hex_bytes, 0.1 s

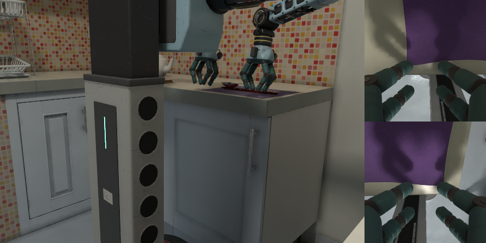R 249 112 1031, -12 98 -12, 69 0 -72, 28, tips 19 -22 131, 19 22 131, -19 22 131, -19 -22 131. L 80 111 1204, -13 98 -12, 69 1 -72, 30, tips 19 23 131, 19 -23 131, -19 -23 131, -19 23 131. Base. Camera 784, 0 22 98, 100 -1 0

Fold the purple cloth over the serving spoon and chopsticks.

805804847800800800BE280080080080080080080080080080080080080C806848800800800BB9800800800800800800800800800800800800800800800
